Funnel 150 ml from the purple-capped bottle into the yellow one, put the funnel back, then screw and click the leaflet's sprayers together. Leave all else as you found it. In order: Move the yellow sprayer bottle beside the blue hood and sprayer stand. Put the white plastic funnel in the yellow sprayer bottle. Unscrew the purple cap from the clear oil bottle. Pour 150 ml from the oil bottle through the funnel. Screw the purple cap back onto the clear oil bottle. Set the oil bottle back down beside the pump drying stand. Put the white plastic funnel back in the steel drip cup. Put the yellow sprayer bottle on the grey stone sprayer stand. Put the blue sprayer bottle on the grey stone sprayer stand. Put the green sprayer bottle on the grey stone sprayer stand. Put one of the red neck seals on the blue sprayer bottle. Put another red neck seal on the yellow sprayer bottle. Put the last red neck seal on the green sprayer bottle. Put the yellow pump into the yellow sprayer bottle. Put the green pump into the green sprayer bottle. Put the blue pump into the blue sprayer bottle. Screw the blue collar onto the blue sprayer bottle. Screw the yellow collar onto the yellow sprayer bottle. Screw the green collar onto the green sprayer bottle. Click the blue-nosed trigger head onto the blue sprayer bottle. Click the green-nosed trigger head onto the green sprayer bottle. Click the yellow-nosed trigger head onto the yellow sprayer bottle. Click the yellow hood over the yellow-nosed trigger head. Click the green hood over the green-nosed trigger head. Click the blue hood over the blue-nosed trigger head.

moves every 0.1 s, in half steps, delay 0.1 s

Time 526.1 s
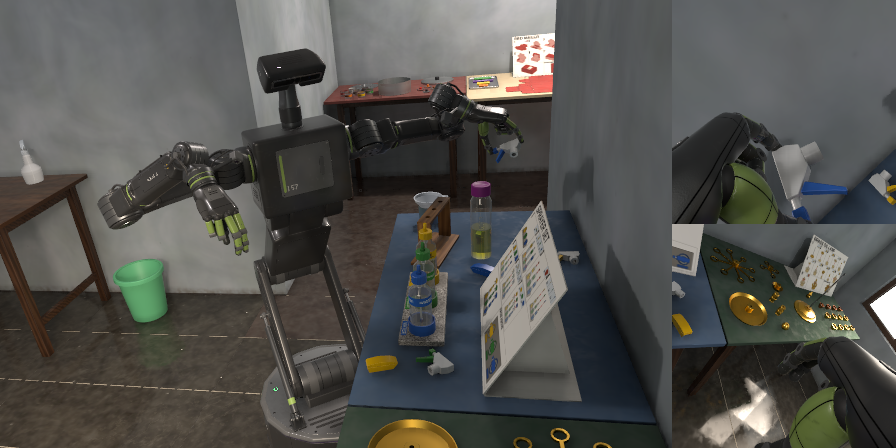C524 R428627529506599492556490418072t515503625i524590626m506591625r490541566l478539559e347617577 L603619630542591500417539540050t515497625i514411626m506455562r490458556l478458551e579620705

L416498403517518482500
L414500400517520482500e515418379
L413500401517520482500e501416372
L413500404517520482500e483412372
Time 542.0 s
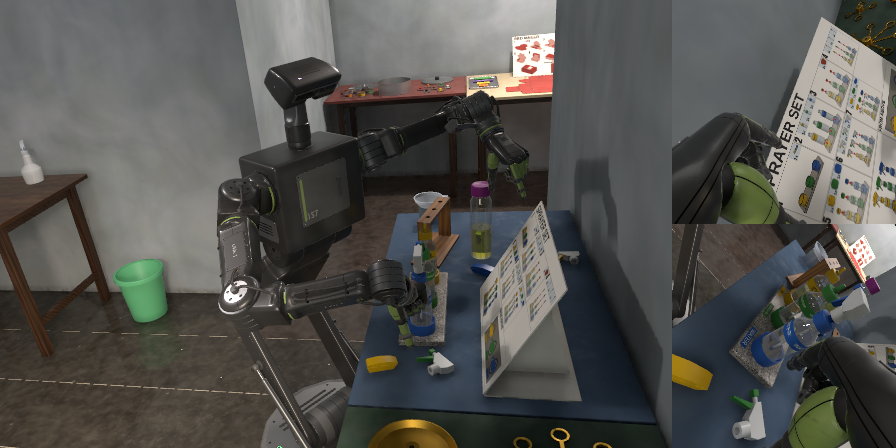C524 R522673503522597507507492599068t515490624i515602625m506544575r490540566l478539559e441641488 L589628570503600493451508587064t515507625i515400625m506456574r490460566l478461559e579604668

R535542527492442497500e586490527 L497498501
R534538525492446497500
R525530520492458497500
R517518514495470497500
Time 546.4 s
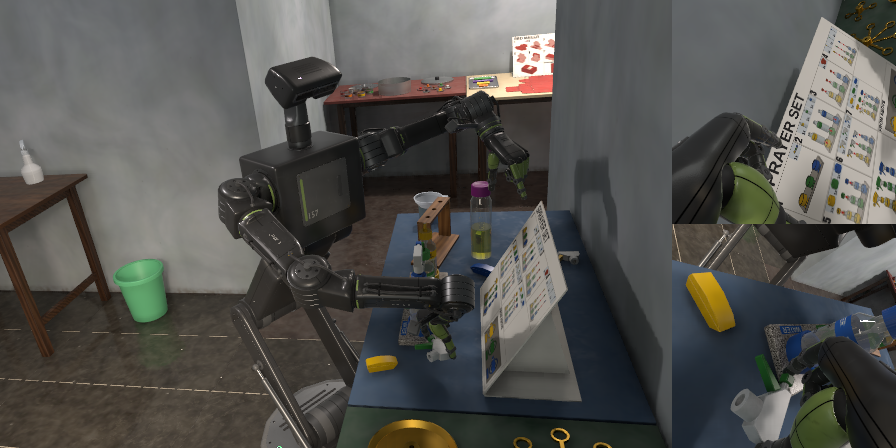C524 R537691510520597511450500587048t515504625i516590627m506544565r490541557l479540552e470639500 L589628570503600493451508587064t515507625i515400625m506456574r490460566l478461559e579604668

R497462501m500501498r499501499l500501499
hold
hold
Rt503541493r500502499
B499499500
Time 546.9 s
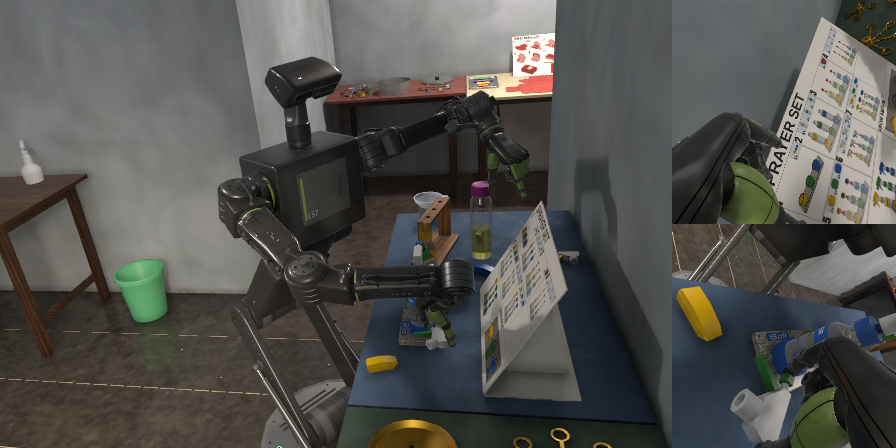C524 R537684510520597511451500587049t515504625i516590627m506545563r490541557l478541551e470636499 L589628570503600493451508587064t515507625i515400625m506456574r490460566l478461559e579604668

B493493499
B483484497
B476478496
B476478496
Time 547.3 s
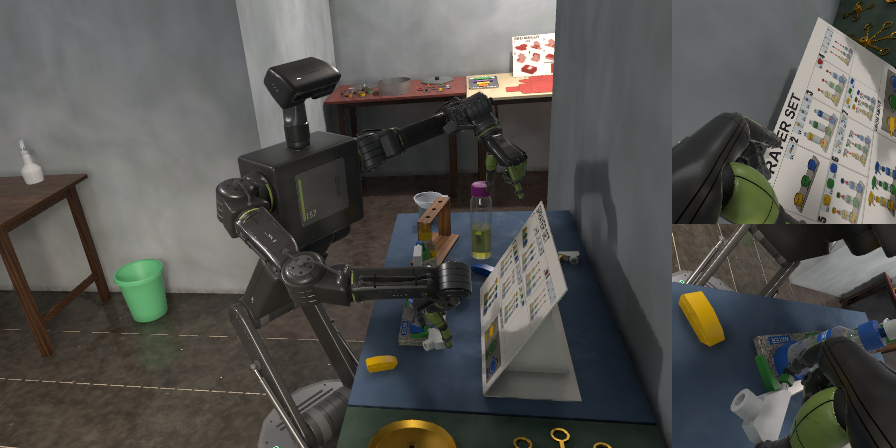C524 R533685510519598511451499587049t515504625i516590627m506545563r490543556l478541551e465636499 L586629570502600493452507587064t515507625i515400625m506456574r490460566l478461559e575604668

B484486497
hold
hold
hold
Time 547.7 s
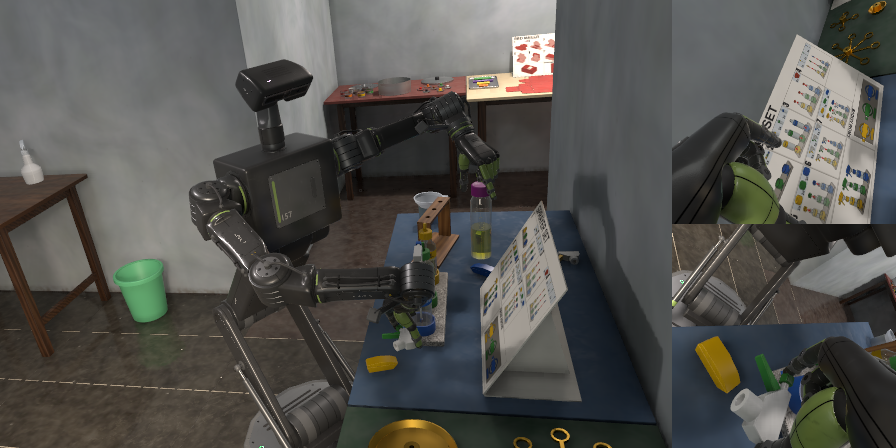C524 R519684511521597511452500588049t515504625i516590627m506545563r490543556l478541551e455636500 L572627570504600493453509588064t515507625i515400625m506456574r490460566l478461559e566604667

hold
hold
hold
hold
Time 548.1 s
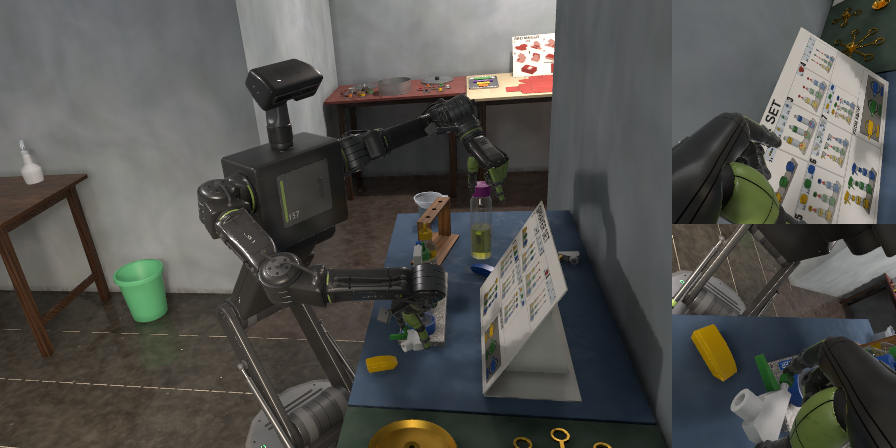C524 R523684510520597511452500587049t515504625i516590627m506545563r490543556l478541551e455636500 L576629570503600493452508588064t515507625i515400625m506456574r490460566l478461559e567604668

hold
hold
R499496502
R496482502501502496500e491490492
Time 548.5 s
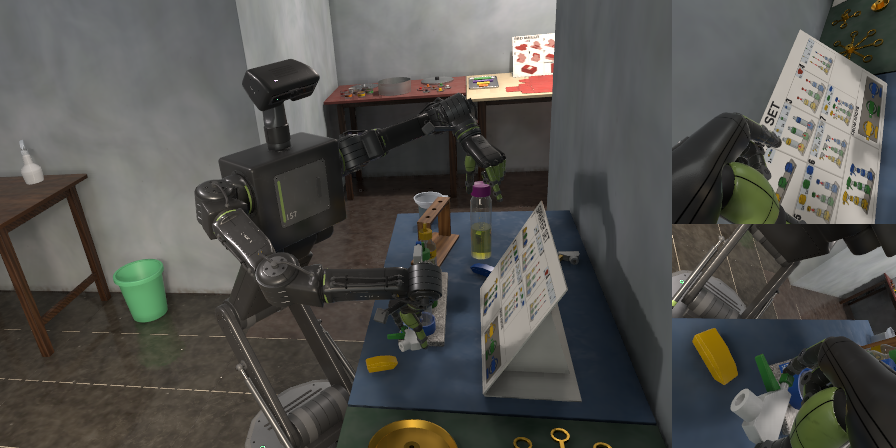C524 R522684511520597511452500587049t515504625i516590627m506545563r490543556l478541551e455636500 L575628570503600493452508588064t515507625i515400625m506456574r490460566l478461559e566604668

R494464505501502491500e481480482
R495434511501504484500e469474474
R498406518503508478500e462474471
R498386520505508475500t504541493e459474474 L497496501
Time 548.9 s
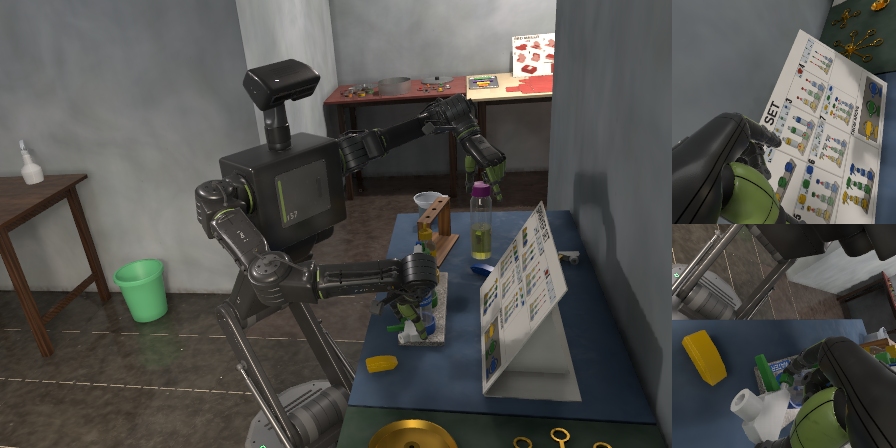C524 R522677512526596511453502588049t515504625i516590627m506545563r490543556l478541551e451633496 L575628570503600493453508588064t515507625i515400625m506456574r490460566l478461559e567604668

R499378523506508470500e465470476
R499376523504510469500e463470480
R497374525504510469500e472468484
R497376525506510470500e479470488
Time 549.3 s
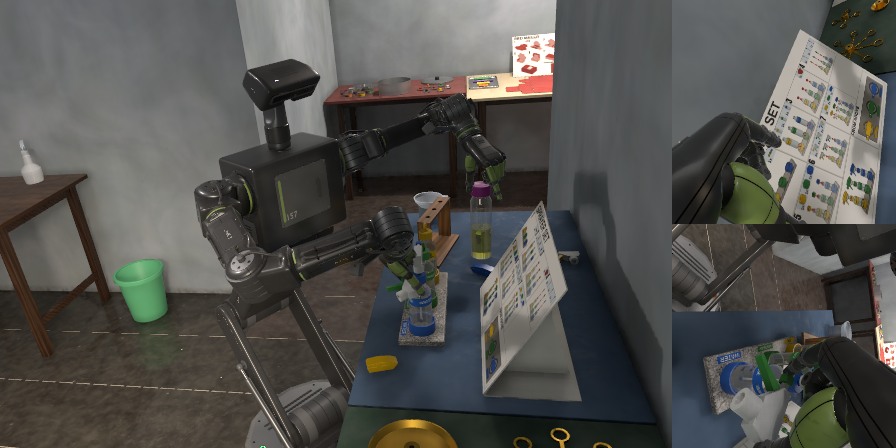C524 R523651517547588512461509592049t516504625i515590627m506545563r490543556l478541551e442626491 L575628570503600493453508588064t515507625i515400625m506456574r490460566l478461559e567604668

R499380526506510470500e486478493
R500394539507510466500
R503418556506510463500
R508450581505514457500
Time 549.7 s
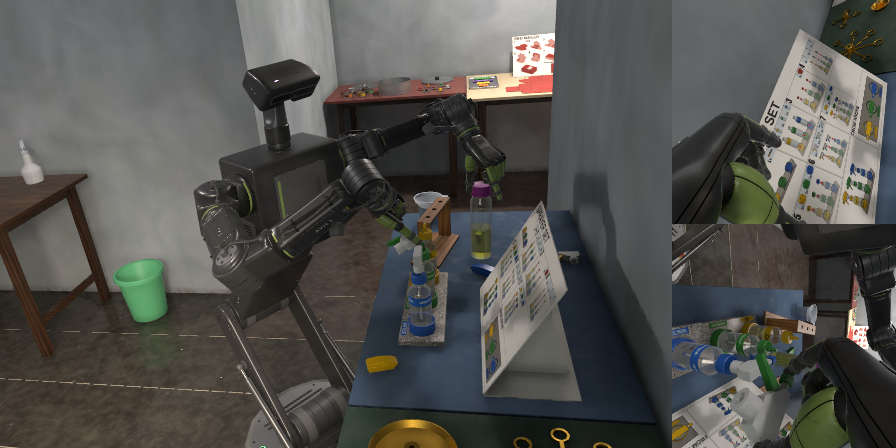C524 R524625523566574510471513595049t517504625i515590627m506545563r490543556l478541551e438621489 L575628570503600493452508588064t515507625i515400625m506456574r490460566l478461559e567604668

R512478603507516451500
R513496616509516448500
R513510618507516447500
R512524603508514450500
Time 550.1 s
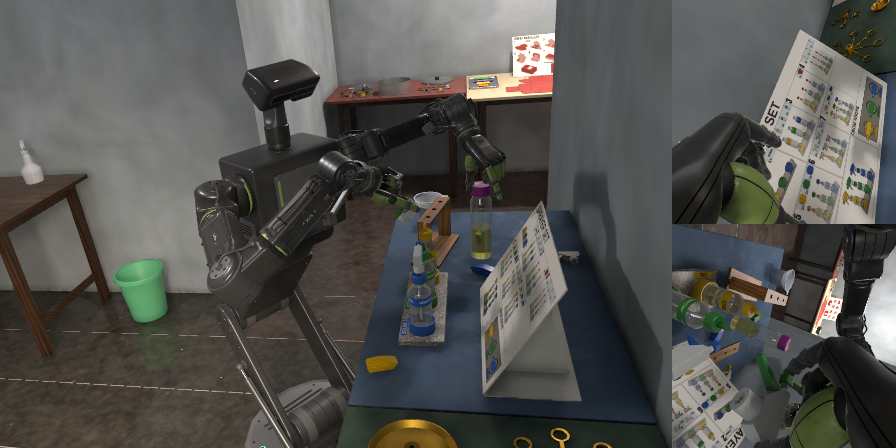C524 R528618544588547504487516598049t517504625i515590627m506545563r490543556l478541551e435628488 L575628570503600493453508588064t515507625i515400625m506456574r490460566l478461559e567604668

R509536586507514451500
R507554571507514451500t501541493
R506572558508514450500
R504582547508514450500
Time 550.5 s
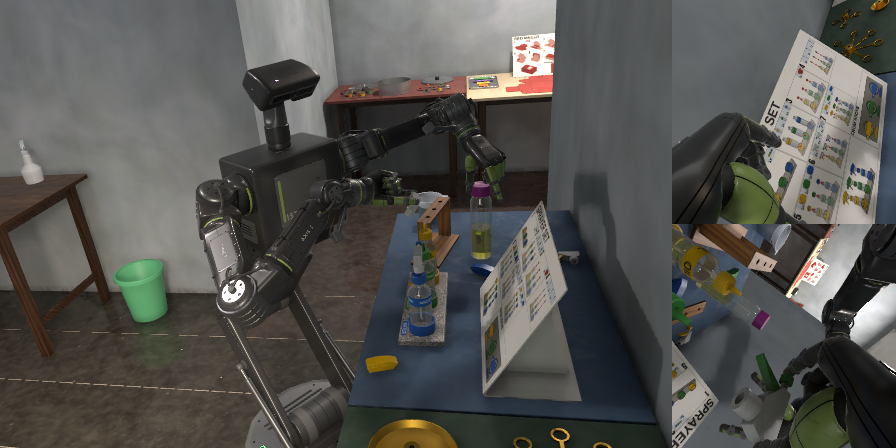C524 R531624563599512495503512599049t517504625i515590627m506545563r490543556l478541551e435647494 L575628570503600493453508588064t515507625i515400625m506456574r490460566l478461559e567604667

R504582544507514451500
R502574540505514457500
R500554529502510470500
R500532517501506481500
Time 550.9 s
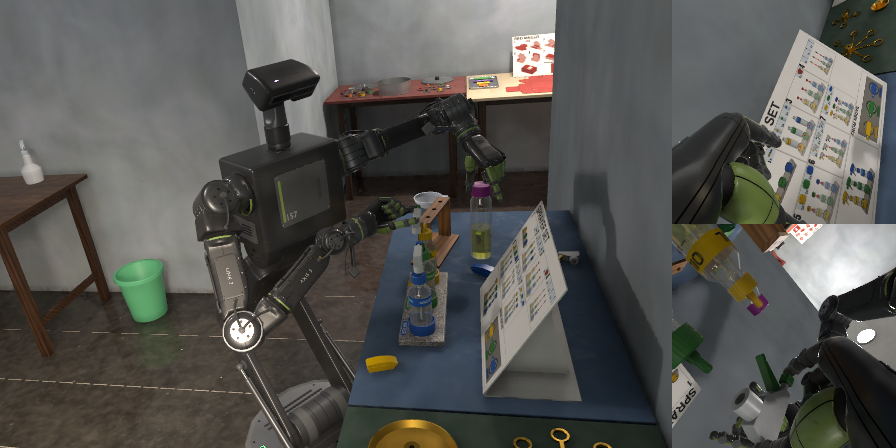C524 R532639571596478484517501599049t516504625i515590627m506545563r490543556l478541551e425679517 L575628570503600493453508588064t515507625i515400625m506456574r490460566l478461559e567604667

R500512507
hold
R497498498
hold
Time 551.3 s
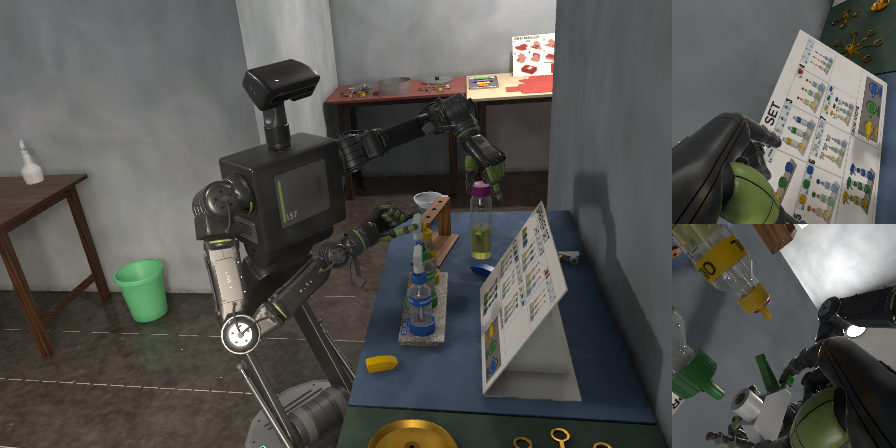C524 R532643574594470481520499598049t516504625i515590627m506545563r490543556l478541551e421684524 L575628570503600493453508588064t515507625i515400625m506456574r490460566l478461559e567604667

L494500501500504500500
L493506503498512499500
L494514505496522499500
L490526508494538501500
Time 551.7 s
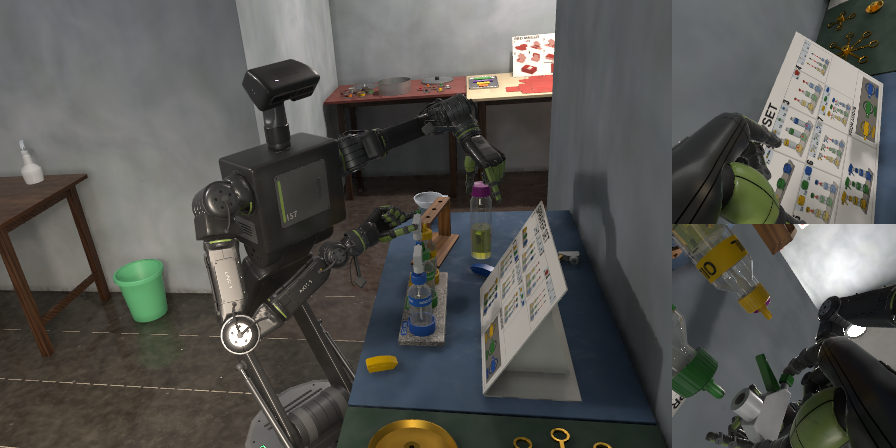C524 R532643573594470481519499598049t516504625i515590627m506545563r490543556l478541551e421683523 L575629570503600492456508589064t515507625i515400625m506456574r490460566l478461559e566605668

L486534510492550502500
L486538510490556500500
L486540510490560500500
L486542510490562500500
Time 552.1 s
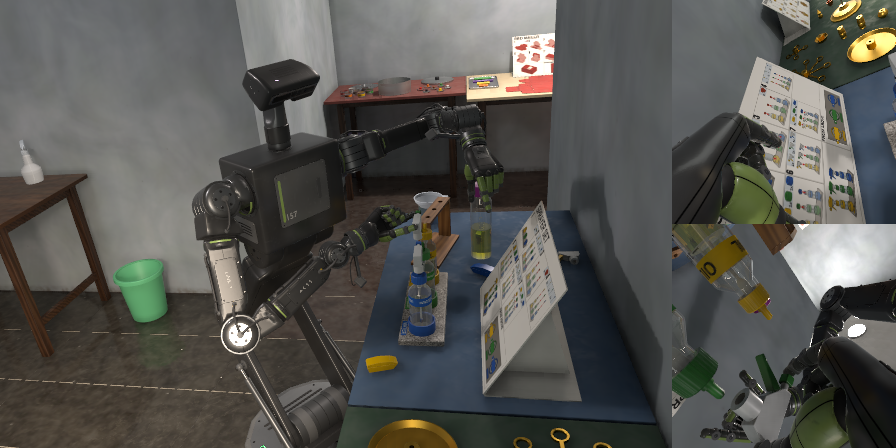C524 R532643574594470481519499598049t516504625i515590627m506545563r490543556l478541551e421683523 L572636571498599486489514598064t515507625i515400625m506456574r490460566l478461559e564610674

L487542508490560500500
L487544508490560500500
L484542509490560500500
L484538509492558502500e513500470
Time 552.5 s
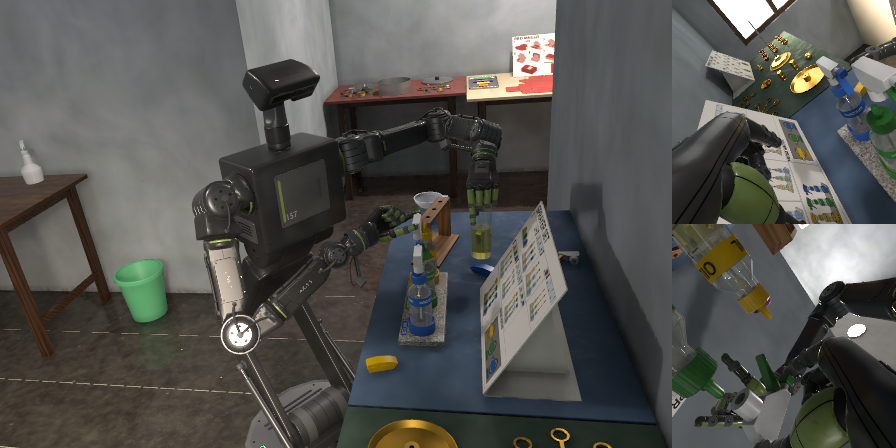C524 R532643573594470481519499598049t516504625i515590627m506545563r490543556l478541551e421683523 L570646573490598481533521592064t515507625i515400625m506456574r490460566l478461559e564613674

L488534507493550500500
L492522504494536498500
L492516504497524501500
hold
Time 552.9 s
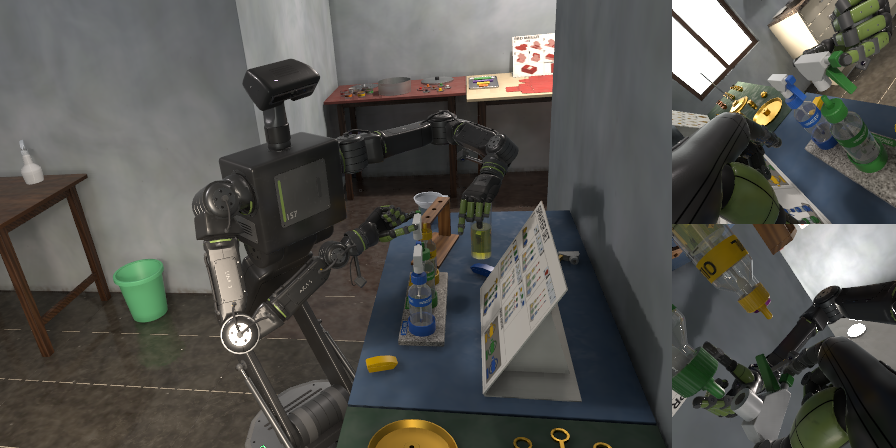C524 R532643573594470481519499598049t516504625i515590627m506545563r490543556l478541551e421683523 L567653575483596480563527573064t515507625i515400625m506456574r490460566l478461559e567613669

R497498501t501541493
hold
hold
hold
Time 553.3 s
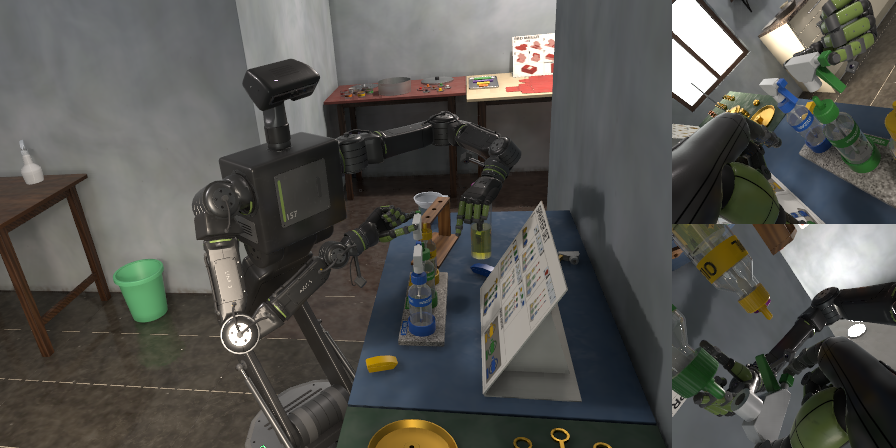C524 R532643573594470481519499598048t515504625i515590627m506545563r490543556l478541551e421683523 L567654575481596480566527570064t515507625i515400625m506456574r490460566l478461559e567614667

hold
L497496498
hold
L496498499
hold
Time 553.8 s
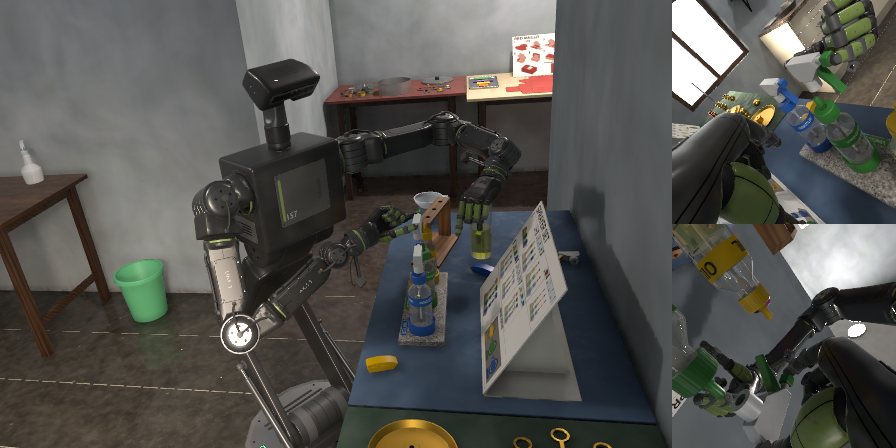C524 R532643573594470481519499598048t515504625i515590627m506545563r490543556l478541551e421683523 L567654575481596480566527570064t515507625i515400625m506456574r490460566l478461559e568613667

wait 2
R497500501499500502500
R497504501498498503500
R496508499498498503500
R496510499
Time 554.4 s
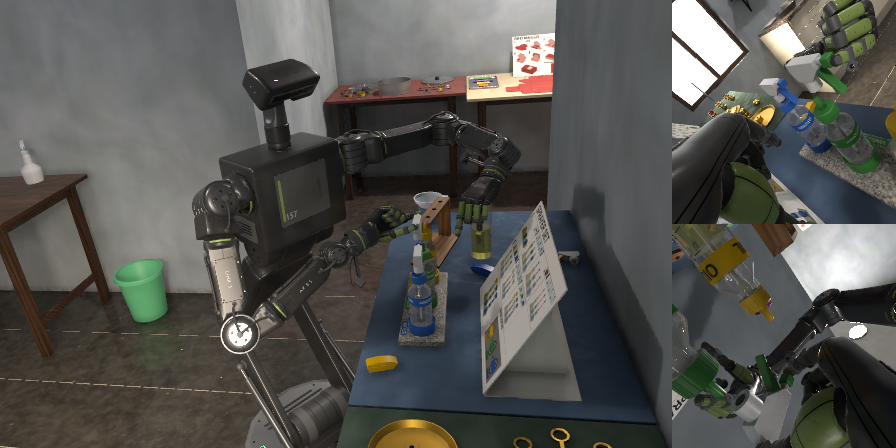C524 R532643574594471482519500598048t515504625i515590627m506545563r490543556l478541551e421683522 L567654575481596480566527570064t515507625i515400625m506456574r490460566l478461559e568614667

R497510501
R497510501
R497510501
R497510501
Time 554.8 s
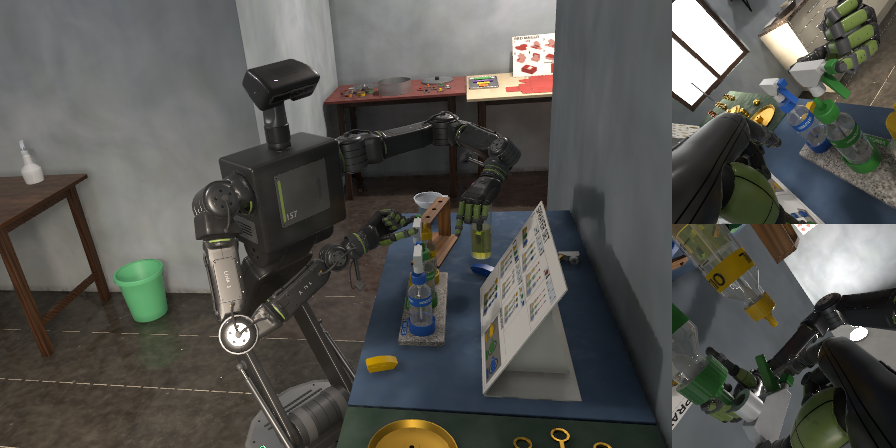C524 R532646573594472482519501598048t515504625i515590627m506545563r490543556l478541551e420683522 L567654575481596481566527570064t515507625i515400625m506456574r490460566l478461559e567614667

R497512501t505540494i503459494
R497512501
R498514499t510540494
R498516499
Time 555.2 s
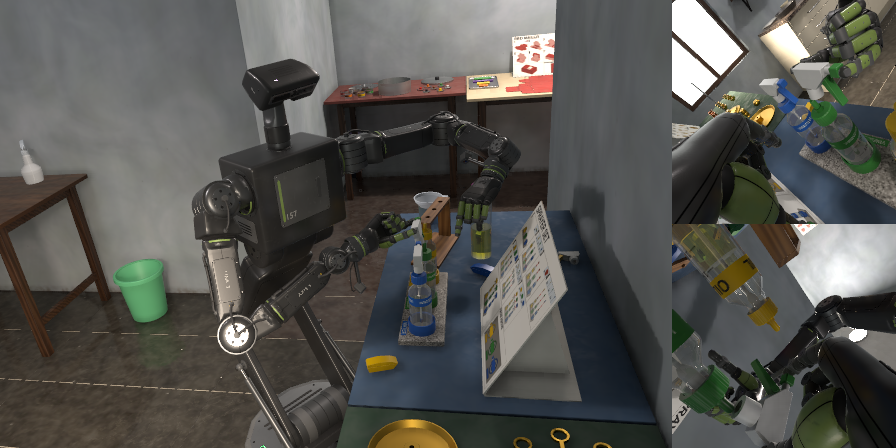C524 R532647574594471483519501598048t509504624i516590627m506545563r490543556l478541551e419683523 L567654575481596480566527570064t515507625i515400625m506456574r490460566l478461559e567614667

R498516499t513541494
R498510499
R498508499t503541493i502460494
R497508501
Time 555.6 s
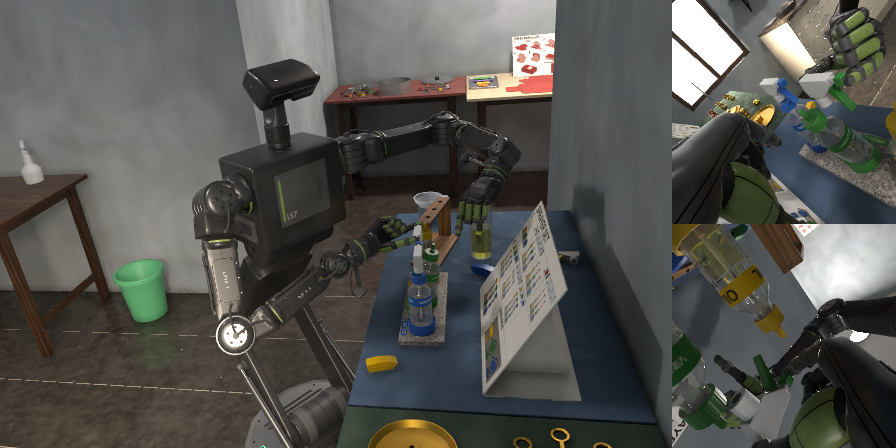C524 R532651574594472482519501598049t519503625i516590627m506545563r490543556l478541551e418683523 L567654575481596481566527570064t515507625i515400625m506456574r490460566l478461559e568614667

R497508501
R497508501t500541493
hold
hold
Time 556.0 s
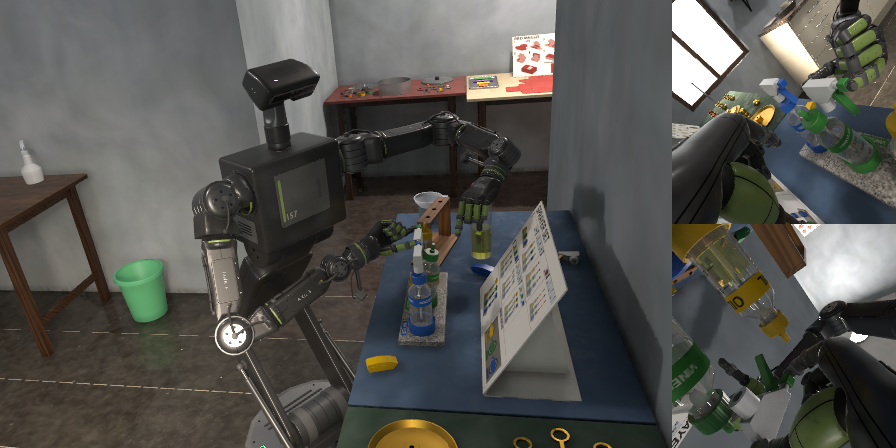C524 R532653574594472482519501598049t519504625i514590627m506545563r490543556l478541551e417684523 L567654575481596480566527570064t515507625i515400625m506456574r490460566l478461559e568614667

Rt499541493
hold
hold
Rt500533496i503467497
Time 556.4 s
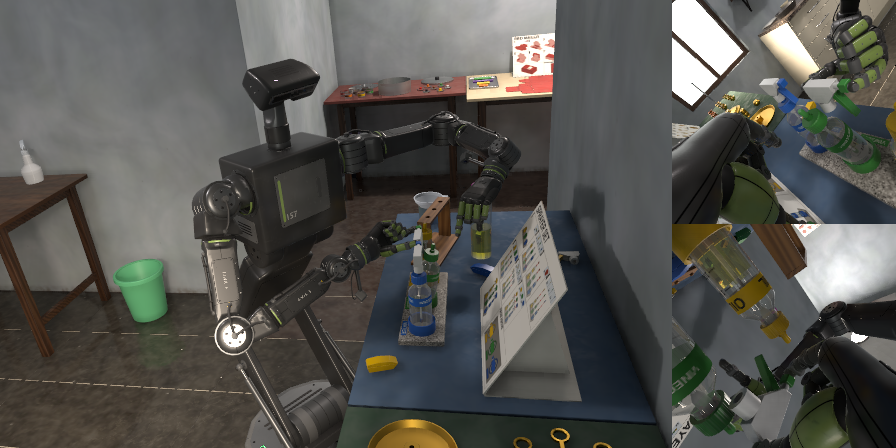C524 R532653574594472482519501598049t517504625i514590627m506545563r490543556l478541551e417684523 L567654575481596480566527570064t515507625i515400625m506456574r490460566l478461559e568614667

Rt500513500i501487501
Rt501499500i500501500
Rt501497500i500503500
Rt501496500i500504500
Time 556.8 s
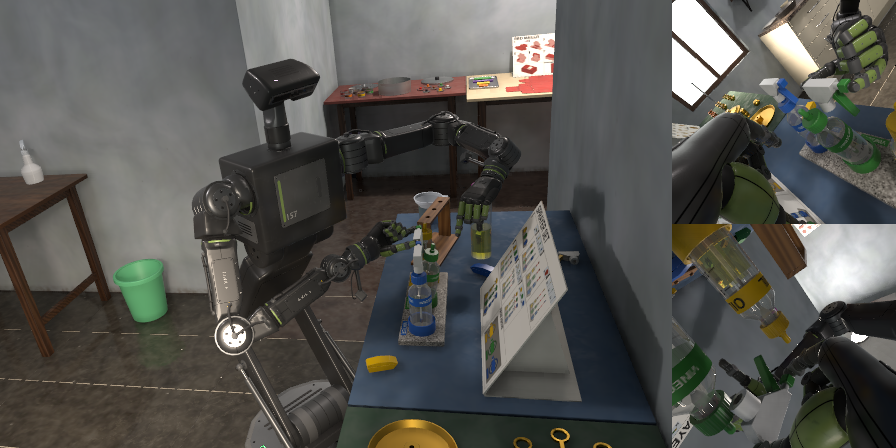C524 R532653574594472482519501598051t517502625i515591627m506545563r490543556l478541551e417684523 L567654575481596480566527570064t515507625i515400625m506456574r490460566l478461559e568614667

Rt499485498i500511498m500499505r500499502l501498502
Rt498487498i500510498m500498507r500498506l501498505
Rt498492498i500508498m500499509r500499504l501498505
Ri501503499m500500506
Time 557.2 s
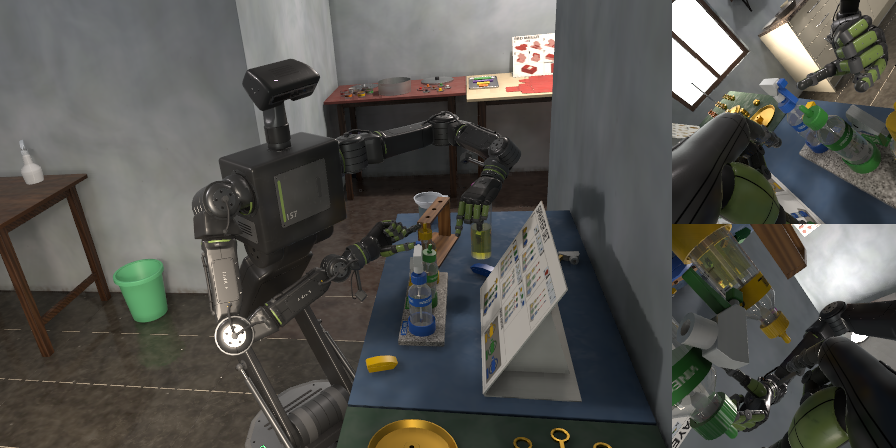C524 R532653574594472482519501598069t516489623i514602625m506543567r490542558l479540553e417684523 L567654575481596480566527570064t515507625i515400625m506456574r490460566l478461559e568614667

Rm500501504r500498504l500500502
Rl500500502
Ri500501500
Rm500500501r500500502l500500502
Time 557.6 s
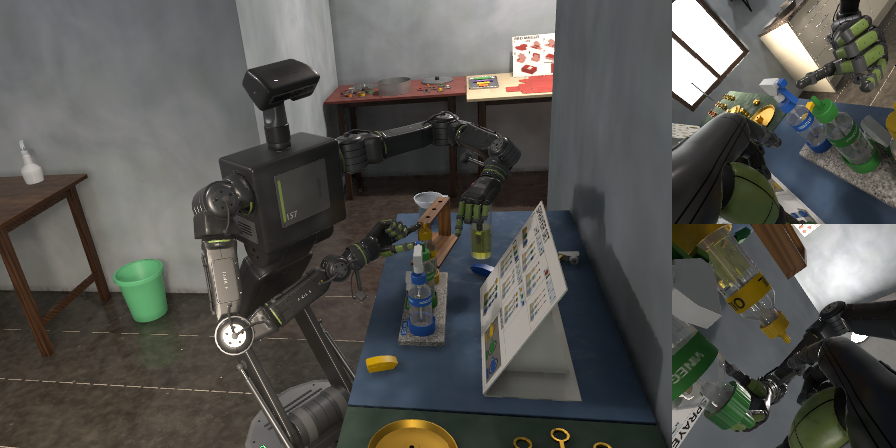C524 R532653574594472482519501598071t515488623i515605624m506544573r490540564l479539557e417684523 L567654575481596480566527570064t515507625i515400625m506456574r490460566l478461559e568614667

hold
Rr500501501
Rr500501501
hold
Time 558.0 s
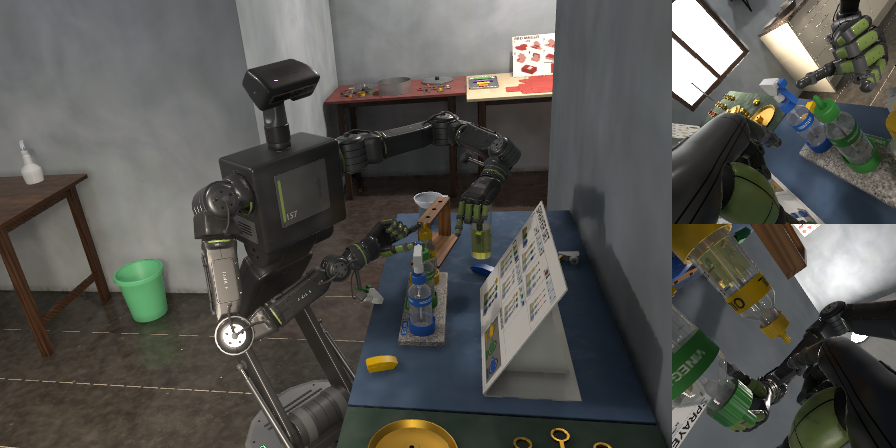C524 R532653574594472482519501598071t515488623i515605624m506544574r490540566l478539559e417684523 L567654575481596480566527570064t515507625i515400625m506456574r490460566l478461559e568614667

hold
hold
hold
R496496499
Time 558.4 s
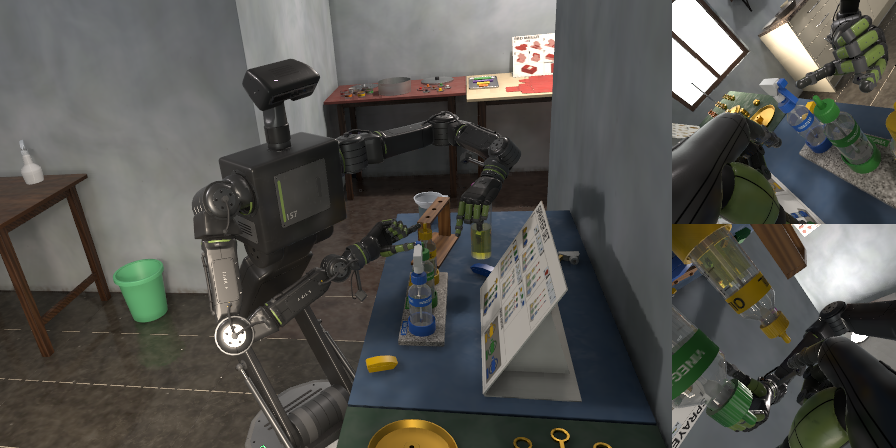C524 R532653574594472482519501598071t515488623i515605624m506544574r490540566l478539559e417684523 L567654575481596480566527570064t515507625i515400625m506456574r490460566l478461559e568614667

R492488502
R486478503
R481458504
R478438504e509500501
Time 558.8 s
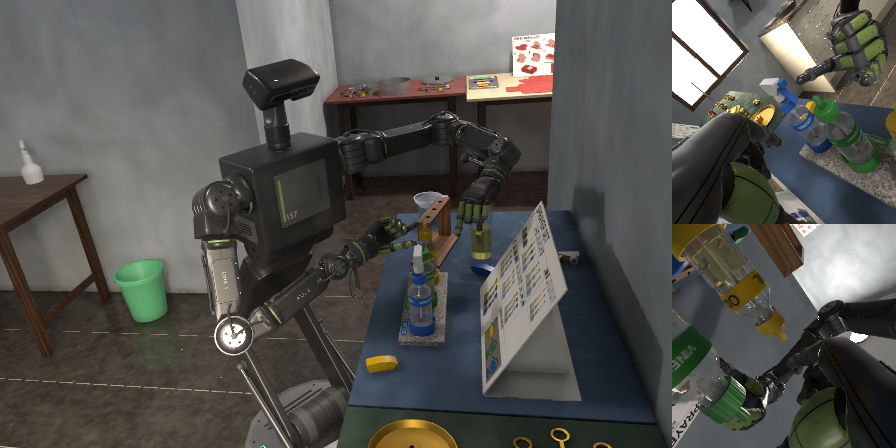C524 R531651574594472482519501598071t515488623i515605624m506544574r490540566l478539559e417683523 L567654575481596481566527570064t515507625i515400625m506456574r490460566l478461559e568614667

R478424500502500501500
R482422495502502504500
R486438471508506513500
R489462442516512523500
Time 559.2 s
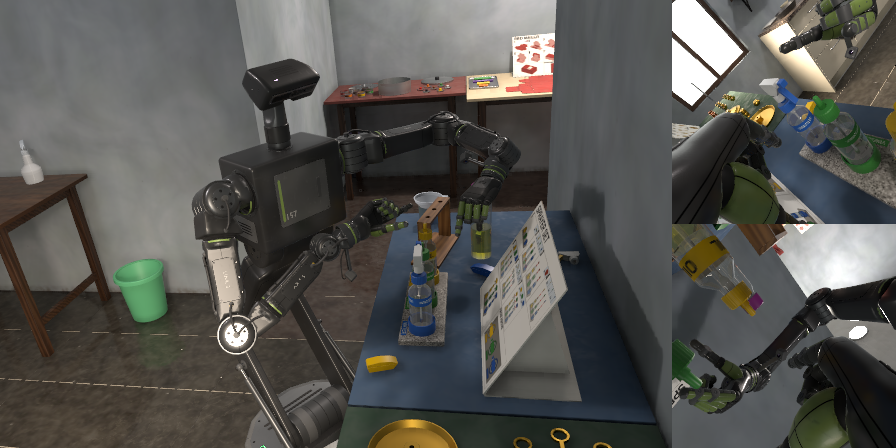C524 R527637574595474482519501598071t515488623i515605624m506544574r490540566l478539559e421682522 L567654575481596480566527570064t515507625i515400625m506456574r490460566l478461559e568613667

R492486412522516532500
R496506393526518540500 L494496498
R494512382531522543500e492470458 L477486494502498497500
R488510380534526543500 L455474491507494493500
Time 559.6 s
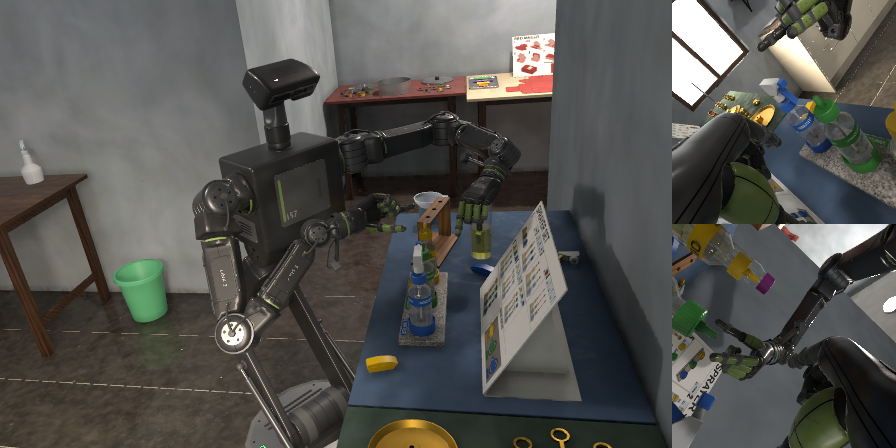C524 R526634556595500470530492595071t515488623i515605624m506544574r490540566l478539559e421677515 L567654575481596481566527570064t515507625i515400625m506456574r490460566l478461559e568613667

R475504384534528538500 L425458485512488489500
R464498383536530537500 L402446481516484487500
R457494383536532537500 L391440479517482485500
R452492387537534535500 L392442477519482486500e512454457
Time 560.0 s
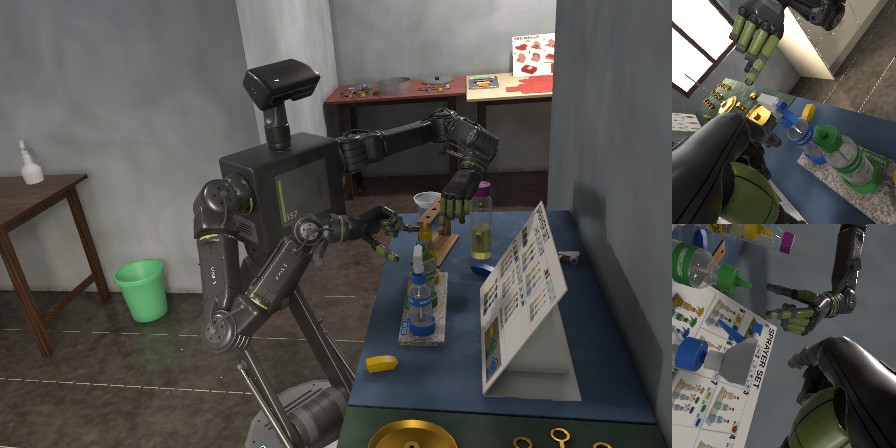C524 R522638529582538457552482584071t515488623i515605624m506544574r490540566l478539559e418670506 L553646572490599488562516577064t515507625i515400625m506456574r490460566l478461559e567611667

R446488395539536532500 L412452481515484489500
R437484404538538529500e482460470 L434464486510488492500
R431480414538540526500 L463480497507494497500
R425478422537540523500 L487492501
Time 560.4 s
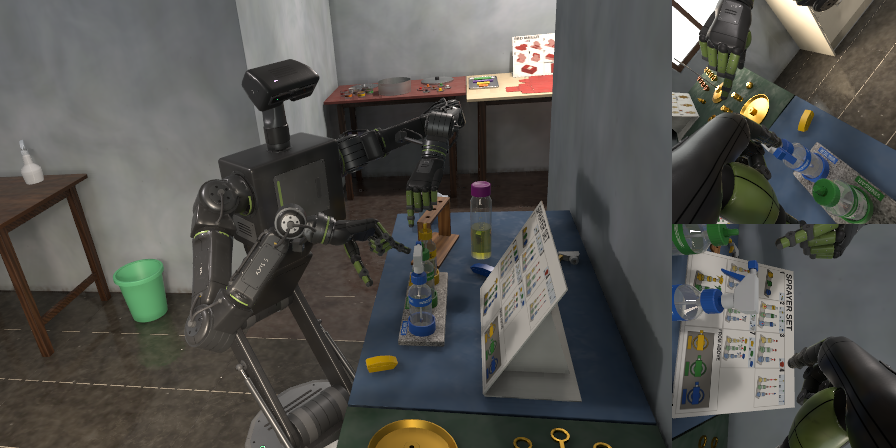C524 R510637506557568455576477561071t515488623i515605624m506544574r490540566l478539559e413660498 L534637568500600499553501585064t515507625i515400625m506456574r490460566l478461559e570601658

R419478430537542523500
R415478440539542522500
R409478452538544519500
R405478462535546517500
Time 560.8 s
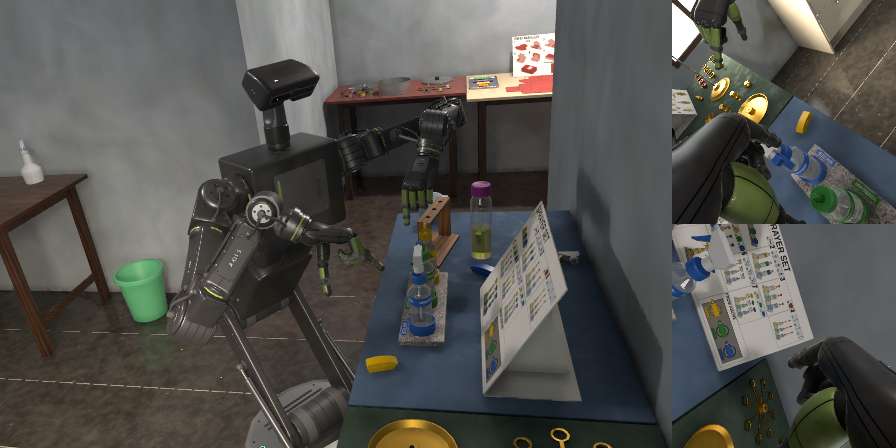C524 R492634490530588464594479527071t515488623i515605624m506544574r490540566l478539559e406651493 L533636568500600500553500585064t515507625i515400625m506456574r490460566l478461559e570601657

R400480473534546514500
R396482485534546514500e411444499
R397484498533546513500e392430509
R401484507531546512500e392428520
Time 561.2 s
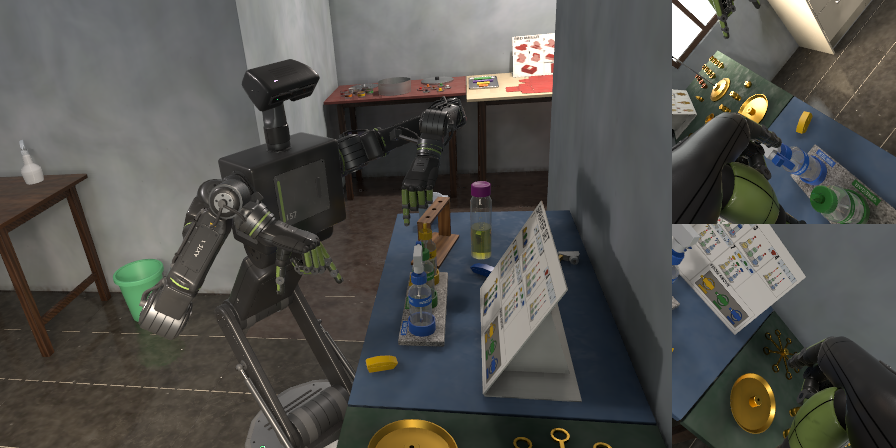C524 R470630484510598482599488489071t515488623i515605624m506544574r490540566l478539559e392642491 L533636568500600500553500585064t515507625i515400625m506456574r490460566l478461559e570601657

R423488510523536509500e418446524
R449492507515524506500e448468520
R473496504509512504500e476486510
hold
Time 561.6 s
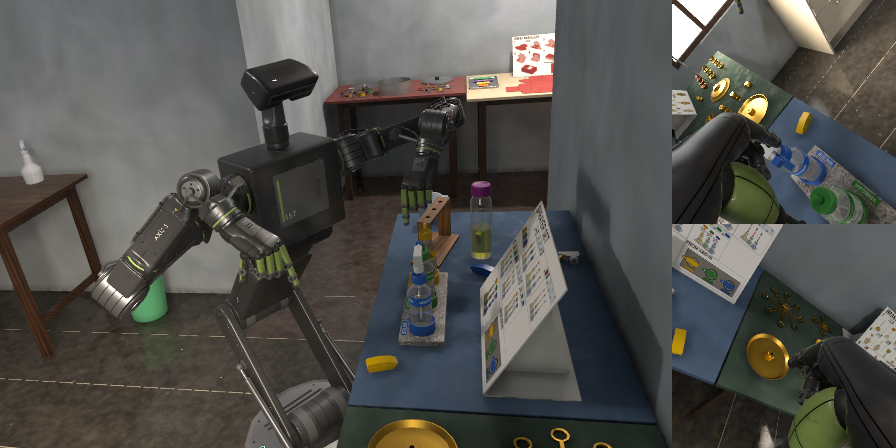C524 R453628485501600499592498462071t515488623i515605624m506544574r490540566l478539559e373630496 L533636568500600500553500585064t515507625i515400625m506456574r490460566l478461559e570600657

hold
L499498502
hold
hold
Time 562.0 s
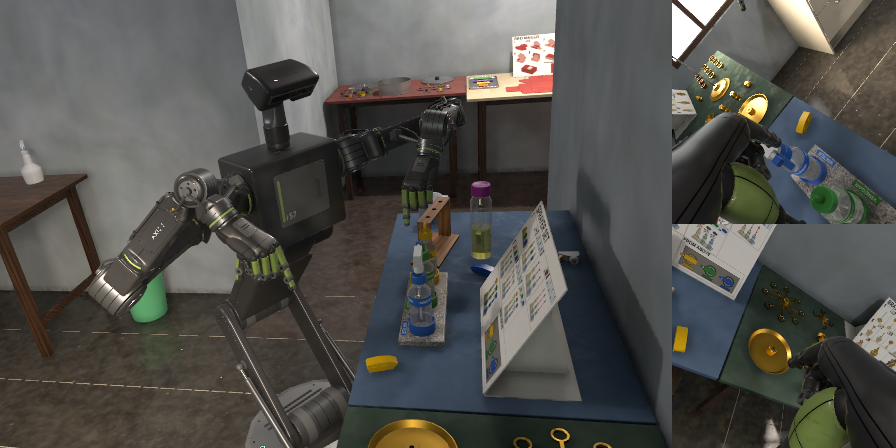C524 R452628485500600500592500460071t515488623i515605624m506544574r490540566l478539559e372630496 L533636568500600501553500585064t515507625i515400625m506456574r490460566l478461559e570601657

hold
L499498504
hold
R499498504
hold
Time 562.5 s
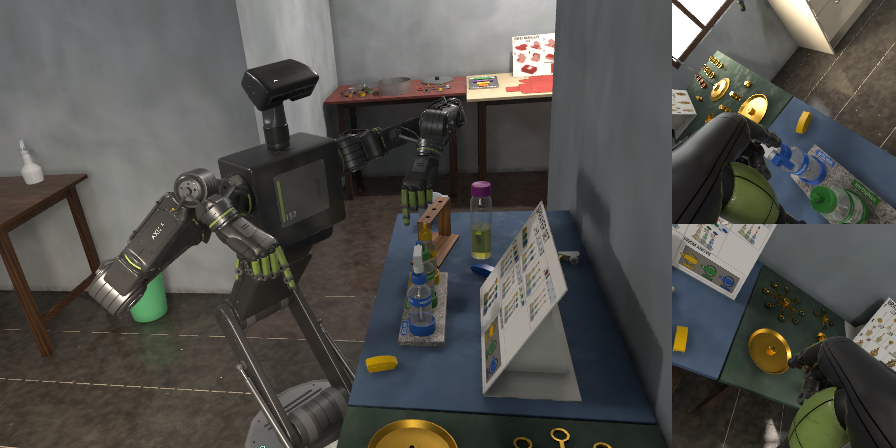C524 R452628485500600500592500460071t515488623i515605624m506544574r490540566l478539559e372630496 L533636568500600500553500585064t515507625i515400625m506456574r490460566l478461559e570601657

hold
hold
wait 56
R498514503503496502500
R494534505505492506500
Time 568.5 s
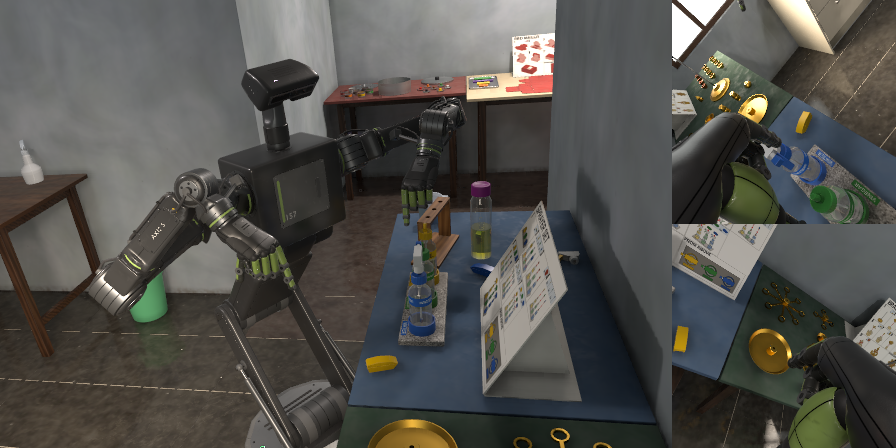C524 R452629486500600500592500461071t515488623i515605624m506544574r490540566l478539559e372630496 L533636568500600500553500585064t515507625i515400625m506456574r490460566l478461559e570601657

R489564512512484511500
R485590514519478515500
R483610515521474519500
R482622519521472522500
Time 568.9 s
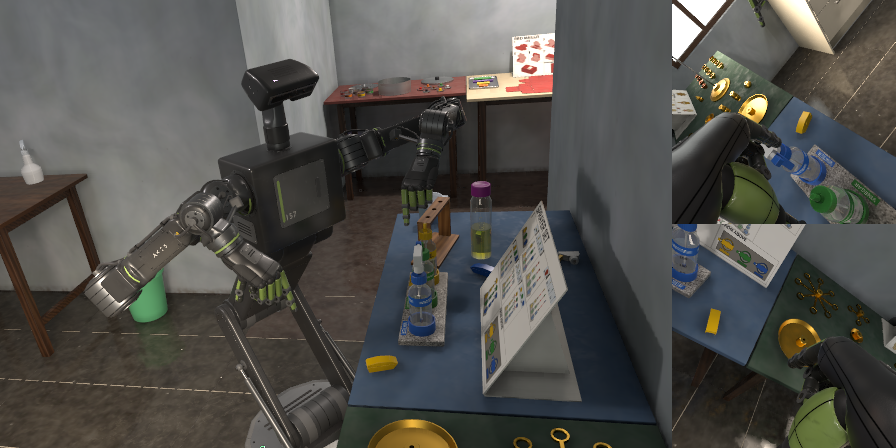C524 R449645488490599511596513474071t515488623i515605624m506544574r490540566l478539559e368632500 L533636568500600500553500585064t515507625i515400625m506456574r490460566l478461559e570601657

R482624519523470523500
R482622519524472521500
R482616519522474520500
R483604518519476518500
